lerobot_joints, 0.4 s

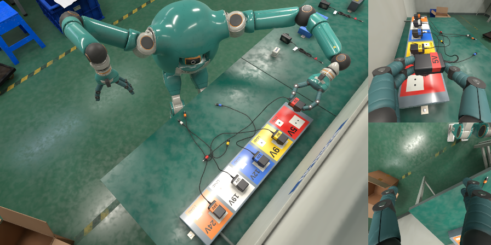R joints 85 132 -34 117 -52 98 113, 336 -419 1002, 0 0 -100, 0 100 0, 126, tips 0 -75 146, 12 74 147, -12 74 147. L joints 96 100 -68 81 -16 64 -171, 588 337 955, 32 -83 -45, -93 -36 -1, 54, tips 0 35 145, 12 -37 146, -12 -35 146. Torso joints 321. Base. Camera 1038 -288 1841, -49 12 -86, 28 96 -3
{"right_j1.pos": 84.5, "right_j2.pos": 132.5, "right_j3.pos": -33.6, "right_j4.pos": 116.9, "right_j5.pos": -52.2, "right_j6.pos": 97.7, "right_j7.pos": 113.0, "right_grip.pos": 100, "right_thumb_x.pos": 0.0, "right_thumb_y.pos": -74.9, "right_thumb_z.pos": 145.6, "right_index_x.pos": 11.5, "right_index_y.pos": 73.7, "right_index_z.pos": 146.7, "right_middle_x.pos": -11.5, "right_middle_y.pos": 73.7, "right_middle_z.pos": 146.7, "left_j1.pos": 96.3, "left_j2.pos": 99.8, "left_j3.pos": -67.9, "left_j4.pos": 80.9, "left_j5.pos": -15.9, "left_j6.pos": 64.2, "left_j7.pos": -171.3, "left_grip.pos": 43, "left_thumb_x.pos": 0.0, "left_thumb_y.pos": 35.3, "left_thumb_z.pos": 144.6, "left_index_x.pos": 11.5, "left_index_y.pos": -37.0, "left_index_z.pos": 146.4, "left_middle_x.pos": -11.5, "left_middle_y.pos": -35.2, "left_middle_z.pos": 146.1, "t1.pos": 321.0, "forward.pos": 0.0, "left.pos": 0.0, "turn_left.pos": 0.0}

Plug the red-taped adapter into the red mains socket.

{"right_j1.pos": 84.6, "right_j2.pos": 132.6, "right_j3.pos": -33.7, "right_j4.pos": 117.0, "right_j5.pos": -52.2, "right_j6.pos": 97.6, "right_j7.pos": 113.0, "right_grip.pos": 100, "right_thumb_x.pos": 0.0, "right_thumb_y.pos": -74.9, "right_thumb_z.pos": 145.6, "right_index_x.pos": 11.5, "right_index_y.pos": 73.6, "right_index_z.pos": 146.8, "right_middle_x.pos": -11.5, "right_middle_y.pos": 73.6, "right_middle_z.pos": 146.8, "left_j1.pos": 80.9, "left_j2.pos": 93.2, "left_j3.pos": -51.1, "left_j4.pos": 74.4, "left_j5.pos": -21.2, "left_j6.pos": 66.3, "left_j7.pos": -172.1, "left_grip.pos": 31, "left_thumb_x.pos": 0.0, "left_thumb_y.pos": -0.8, "left_thumb_z.pos": 131.5, "left_index_x.pos": 11.5, "left_index_y.pos": -5.0, "left_index_z.pos": 137.4, "left_middle_x.pos": -11.5, "left_middle_y.pos": -6.2, "left_middle_z.pos": 138.2, "t1.pos": 321.2, "forward.pos": 0.0, "left.pos": 0.0, "turn_left.pos": 0.0}
